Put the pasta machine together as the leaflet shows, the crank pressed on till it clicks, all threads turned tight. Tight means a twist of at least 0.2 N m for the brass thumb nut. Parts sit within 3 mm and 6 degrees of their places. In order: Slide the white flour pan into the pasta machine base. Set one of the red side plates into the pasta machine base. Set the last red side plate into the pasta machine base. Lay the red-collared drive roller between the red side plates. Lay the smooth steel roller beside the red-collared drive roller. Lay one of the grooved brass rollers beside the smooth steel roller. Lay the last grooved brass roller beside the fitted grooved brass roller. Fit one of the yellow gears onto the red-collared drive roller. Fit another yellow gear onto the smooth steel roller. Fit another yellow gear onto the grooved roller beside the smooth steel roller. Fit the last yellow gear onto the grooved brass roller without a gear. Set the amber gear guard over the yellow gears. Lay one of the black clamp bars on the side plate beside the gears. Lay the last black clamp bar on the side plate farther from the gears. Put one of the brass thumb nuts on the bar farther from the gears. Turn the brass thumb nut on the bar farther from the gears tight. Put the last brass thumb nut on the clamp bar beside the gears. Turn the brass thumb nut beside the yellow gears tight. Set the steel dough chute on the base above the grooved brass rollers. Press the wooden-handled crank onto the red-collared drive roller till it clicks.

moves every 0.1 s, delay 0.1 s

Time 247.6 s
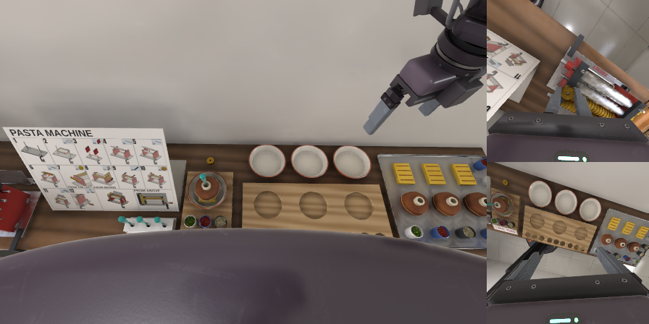C563 R572587316500600500594500535110e622511260 L321660298500600500404500473024e375556257 E500563

L502497498499554500510
L502497498499554501508
L502497498499551501500
L502497498500532500500
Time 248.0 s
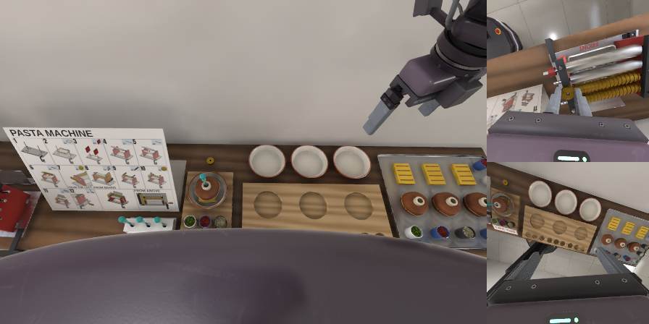C563 R572587316500600500594500535110e622511260 L321660298499600500415499553024e375554257 E500563

hold
hold
L501499498499500500500
hold
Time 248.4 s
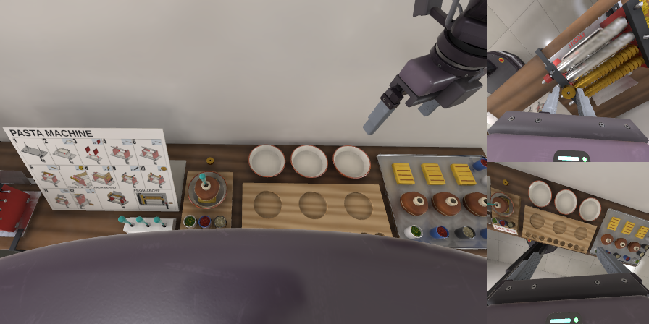C563 R572587316500600500594500535110e621511261 L321660298500600500426500567032e375554258 E500563

hold
hold
hold
hold
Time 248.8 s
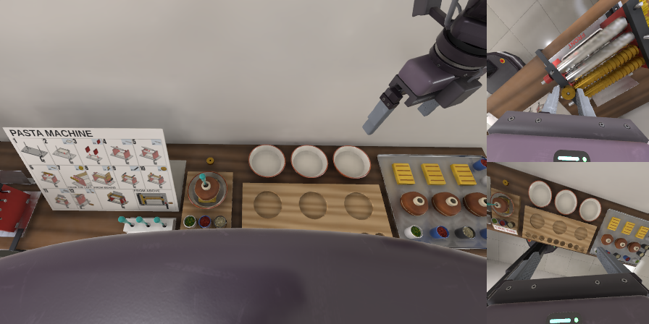C563 R572587316500600500594500535110e621511260 L321660298500600499426500568032e375554258 E500563

hold
L502499499501477501500
L501499499501453501500
L501499499500446500500
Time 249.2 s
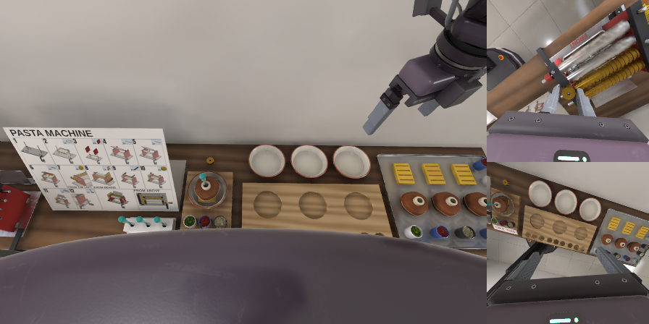C563 R572587316500600500594500535110e621511261 L321660298499600500412499548032e375555257 E500563

L501499499500446500500
L502499499500445500500
L501498499501445500500
L501498499501446500500
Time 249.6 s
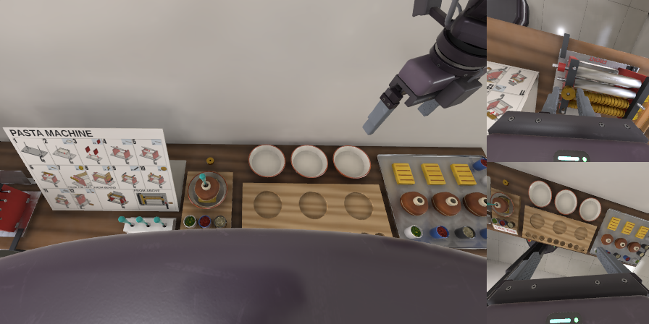C563 R572587316500600500594500535110e621511260 L321660298500600499406500466032e375557257 E500563

L501498498500446500500
L502499499500445500500e502501503
L502499499500445501500
L501498499500446501500
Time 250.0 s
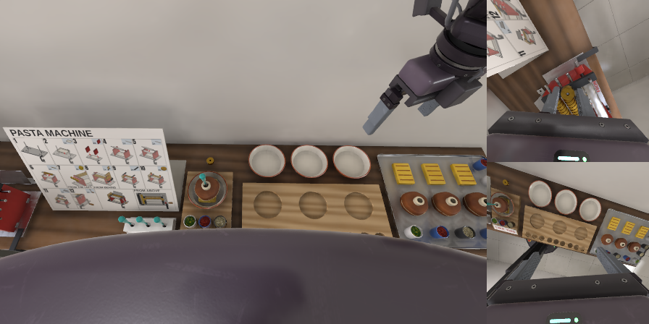C563 R572587316500600500594500535110e621511261 L321660298500600500462500408032e375557257 E500563

L501499498500446500500
L502499499501445500500
L502499499501445500500
L501499498500446500500
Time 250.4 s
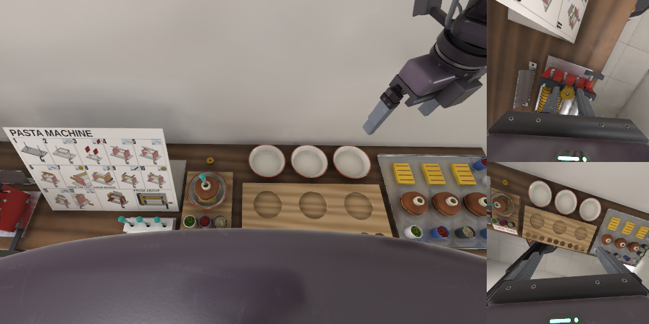C563 R572587316500600500594500535110e621511260 L321660298500600500543500410032e375559256 E500563

L501499498500446500500
L502499499500446500500
L502498499500445500500
L502499499500445500500
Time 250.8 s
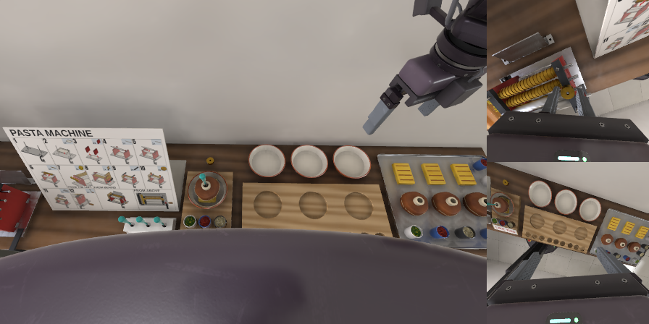C563 R572587316500600500594500535110e621511261 L321660298500600500596500471032e376561257 E500563

L501499498501446501500
L502499498501446501500
L502498498500445500468
L502498499500445500500e502503506
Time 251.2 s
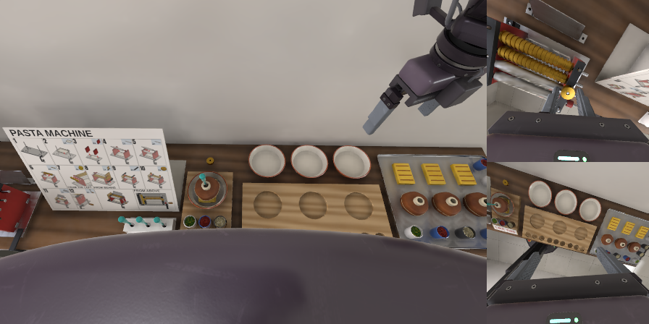C563 R572587316500600500594500535110e621511261 L321660298499600500585501552032e376563257 E500563

L502499499501453500500
L501498499501492500500
L502499498500534500500
L502498498500552500500
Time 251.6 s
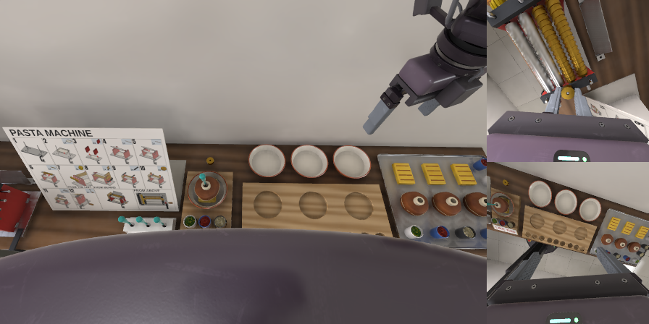C563 R572587316500600500594500535110e621511260 L321660298499600500562500578024e376562256 E500563

L502498498499554500500
L502498499499555500500
L502498499500555500500
L502498499500554500500
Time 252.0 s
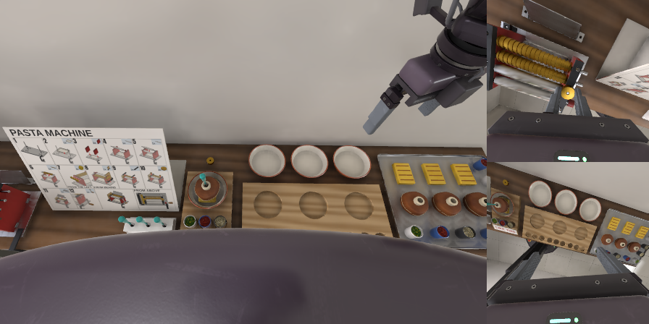C563 R572586316500600500594500535110e622511260 L321660298500600500600500506024e376561257 E500563

L502498498500554500500
L502498498500555500500
L502498498500555500500
L502498498499555500500
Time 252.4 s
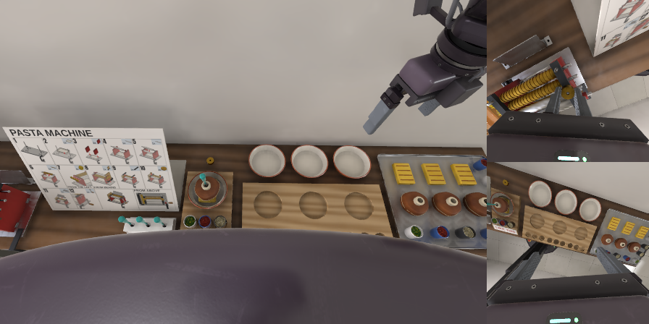C563 R572587316500600500594500535110e622511260 L321660298500600500571500430024e375559256 E500563

L503498498499555500500
L503498498500554500500e500494502
L503498498500554500500
L503498498500555500500
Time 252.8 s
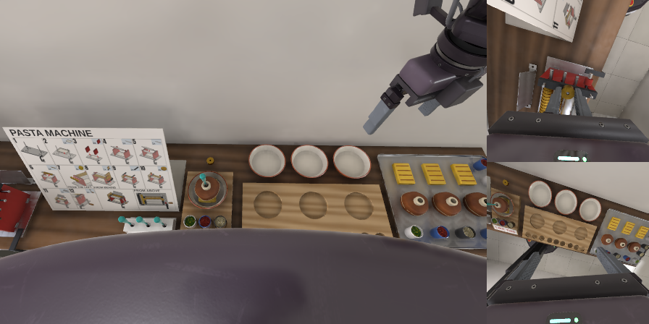C563 R572587316500600500594500535110e622511260 L321660298499600500496500400024e375557256 E500563

L503498498499555500500
L503498498499555500500
L503498498499555500500
L503498498499555500500
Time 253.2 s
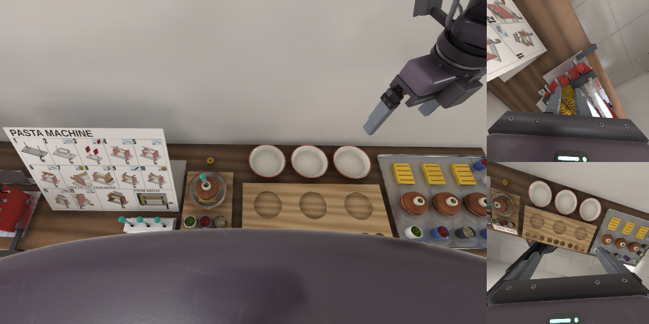C563 R572587316500600500594500535110e622511260 L321660298499600500423500436024e375556256 E500563

L502498498499554500500
L502498498499554500500
L502498498500555500510
L502498498500555500508
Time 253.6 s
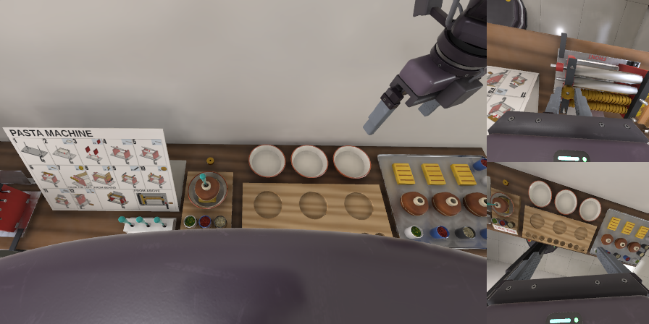C563 R572587316500600500594500535110e622511260 L321660298500600500401500514024e375555257 E500563

L502498498499551500500
L502498498499531500500
L502498499500510501500
hold
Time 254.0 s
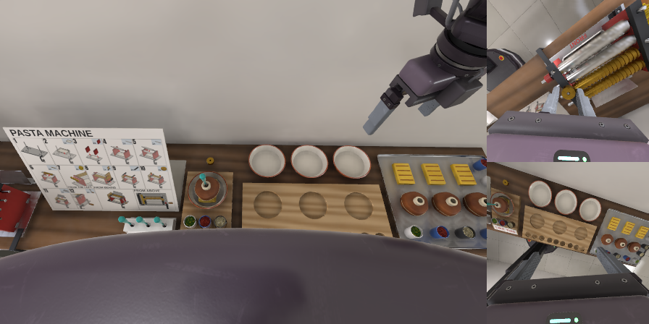C563 R572587316500600500594500535110e621511260 L321660298500600500426500567032e375554257 E500563

L501499499500500500500
hold
hold
hold
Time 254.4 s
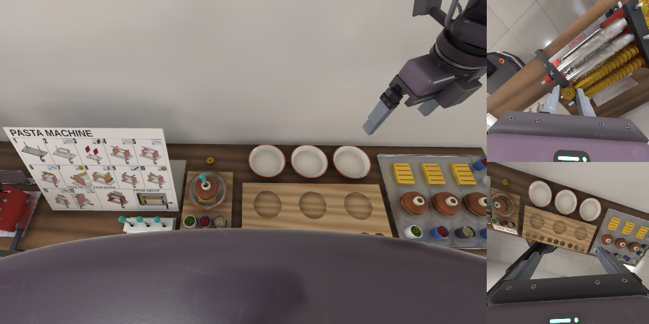C563 R572587316500600500594500535110e621511261 L321660298499600500426500568032e375554257 E500563

hold
L502498499500478500500
L502498499501455500500
L501499499501448500500
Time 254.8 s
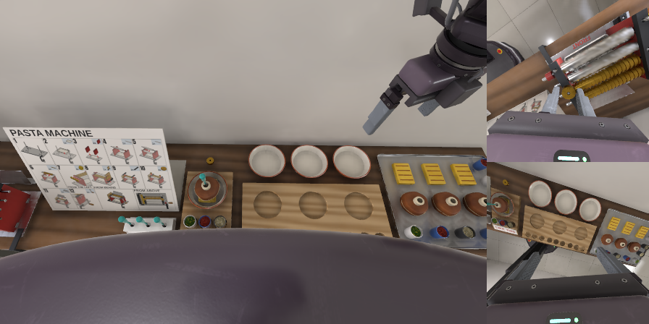C563 R572587316500600500594500535110e621511260 L321660298500600500408500539032e375555257 E500563

L501499498500447500500e502501503
L501499499500448500500
L501498500501448501500
L501498498500447501500
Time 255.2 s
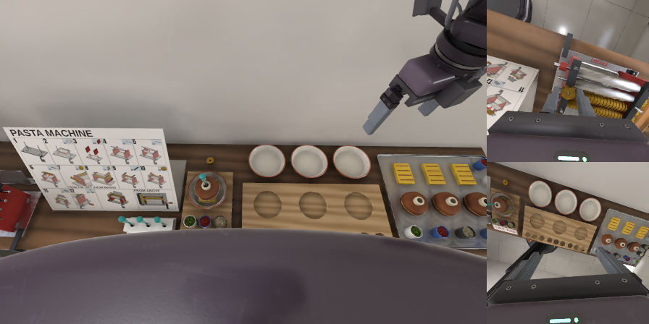C563 R572587316500600500594500535110e621511261 L321660298500600500404500471032e375556257 E500563

L501498498500447500500
L502499499501447500500
L502499499501447500500
L501499498500448500500
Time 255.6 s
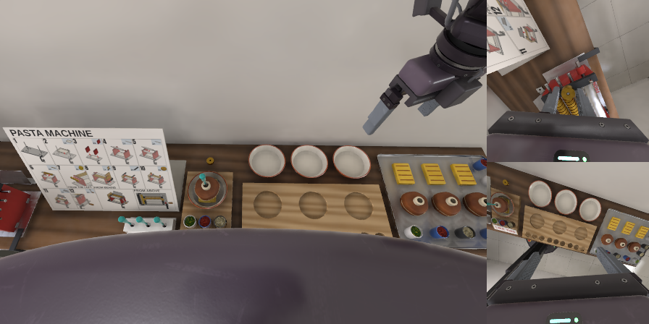C563 R572587316500600500594500535110e621511261 L321660298500600500465500406032e375557256 E500563

L501499499500448500500
L502499499500447500500
L502498499500447500500
L501498499500448501500
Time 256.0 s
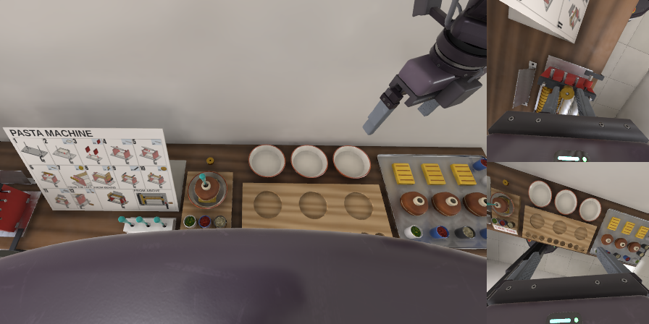C563 R572587316500600500594500535110e621511261 L321660298500600500543500410032e375559257 E500563

L501499498501448500500
L501499498501447500500
L502499498500447500500
L502499499500448500500e502500503
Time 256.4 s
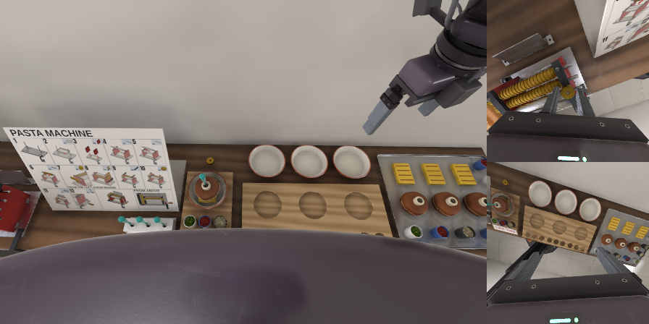C563 R572587316500600500594500535110e621511261 L321660298500600500595500469032e376561257 E500563

L502499499500448500500
L502498499500447500500
L502499498500447500500
L502499499501447501500
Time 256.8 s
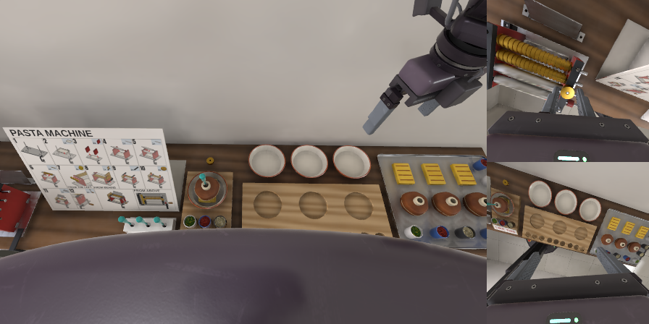C563 R572587316500600500594500535110e621511260 L321660298500600499588500547032e376562257 E500563

L502499499501448501500
L501498498501448500500
L502498498501447500468
L502499499500447500500
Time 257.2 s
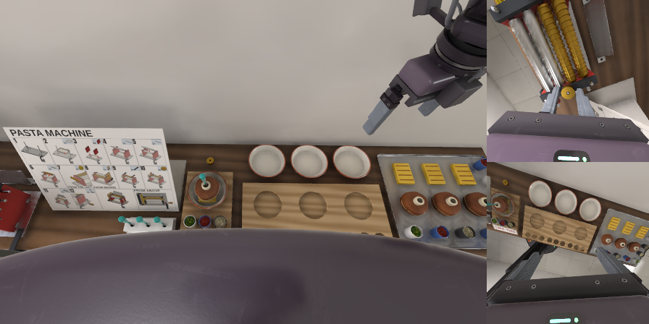C563 R572587316500600500594500535110e621511261 L321660298499600500536500593032e376563256 E500563

L501499499500455500500
L502499499500493500500
L502498498500534500500
L502498498500552500500
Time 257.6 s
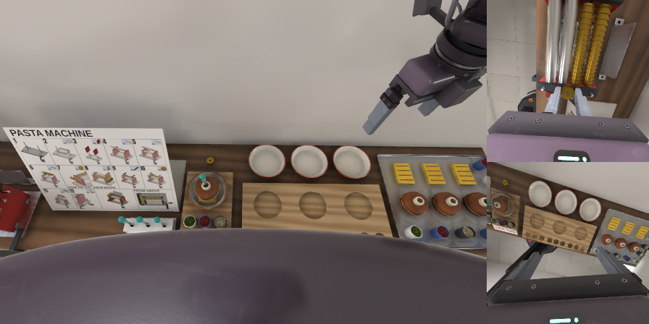C563 R572587316500600500594500535110e621511260 L321660298499600499504501600025e376564257 E500563

L502498498500555500500
L502498498500555500500
L502498498500555500500
L502498498499554500500
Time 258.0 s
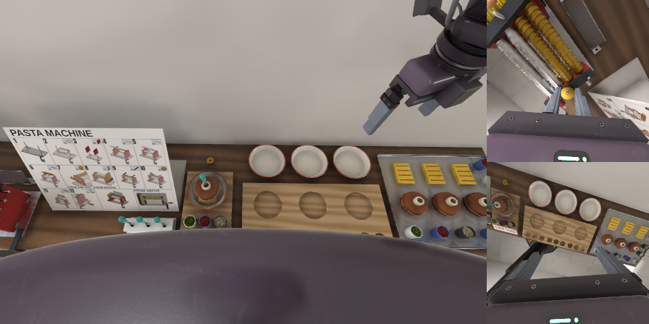C563 R572587316500600500594500535110e621511260 L321660298499600500583501555025e376562256 E500563

L502498498499554500500
L502498498500555500500
L502498498500555500500
L502498498499555500500e501494505
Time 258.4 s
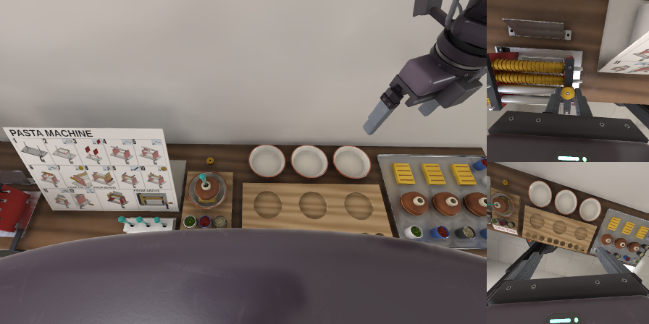C563 R572587316500600500594500535110e622511260 L321660298499600500597501475025e376561256 E500563

L502498498499555500500
L502498498500554500500
L502497498500552500500
L502497498500543500500
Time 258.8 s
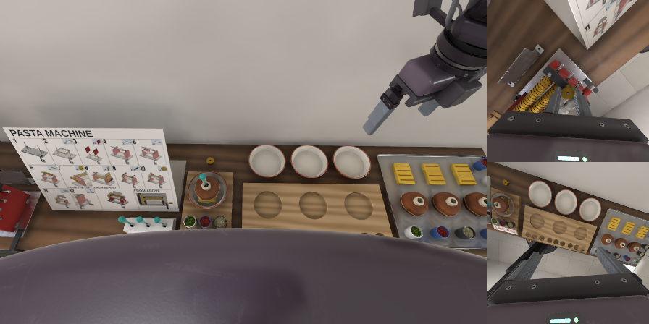C563 R572587316500600500594500535110e622511260 L321660298500600500547500412025e375558256 E500563

L502497498500533500500
L502497498500528500500
L502497498500527500500
L502497498500527500500
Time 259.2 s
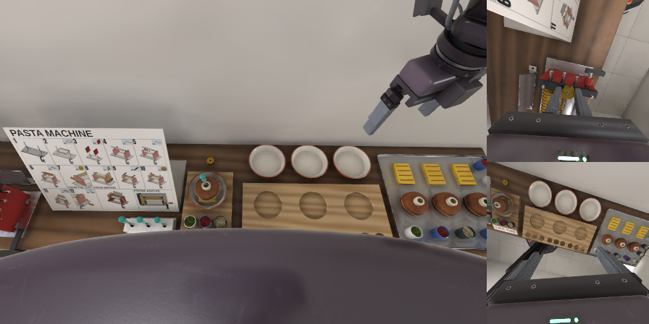C563 R572587316500600500594500535110e622511260 L321660298500600500502500400025e375558256 E500563

L502497498500527500500
L502497498500527501500
L502497498500528501500
L502497498499528500500
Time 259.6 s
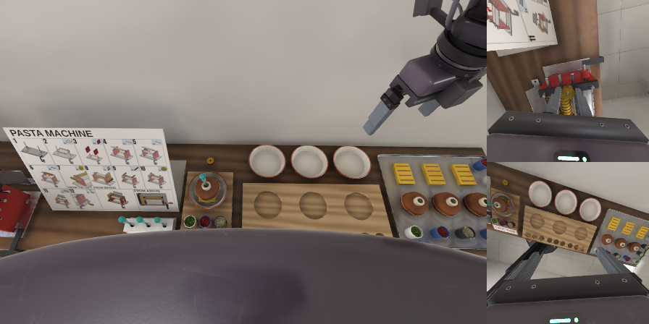C563 R572587316500600500594500535110e622511260 L321660298499600500462500407025e375557256 E500563

L502497498499528500500
L502498498500528500500
L502498498500528500500
L502498499500529500500
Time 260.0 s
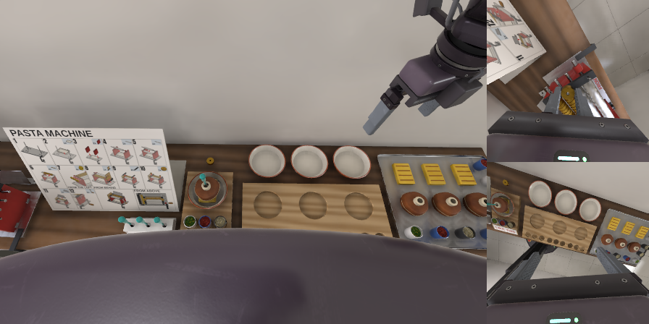C563 R572587316500600500594500535110e621511260 L321660298500600500428499431026e375557257 E500563

L501498499500528500500
L501498499500527500500
L502498499500525500500
L502498499500517500500
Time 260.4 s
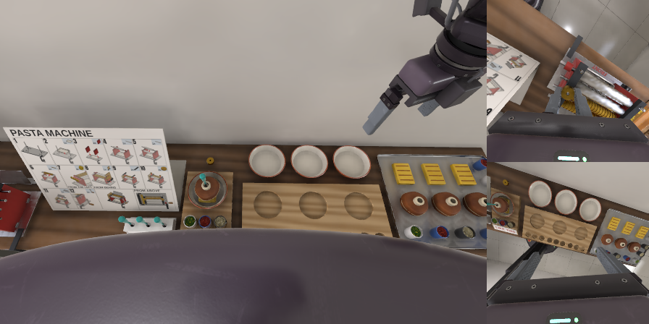C563 R572587316500600500594500535110e621511260 L321660298500600499407500464025e375556257 E500563

hold
hold
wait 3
L503498500
hold
